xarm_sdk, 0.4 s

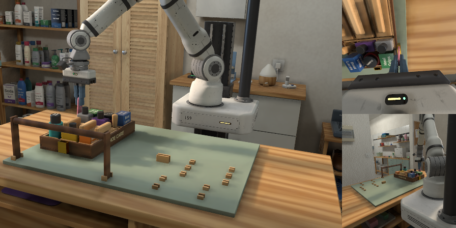R 447 -383 119, 0 0 -100, -3 -100 0, 4. Base. Camera 1525 320 440, -92 -30 -27, -32 95 5
arm.set_servo_cartesian([447.3, -383.5, 118.5, 180.0, -0.3, -1.9])
arm.set_gripper_position(32)
base.move(0.0, 0.0, 0.0)

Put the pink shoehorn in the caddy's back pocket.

arm.set_servo_cartesian([447.3, -383.5, 117.3, 180.0, -0.3, -2.4])
arm.set_gripper_position(132)
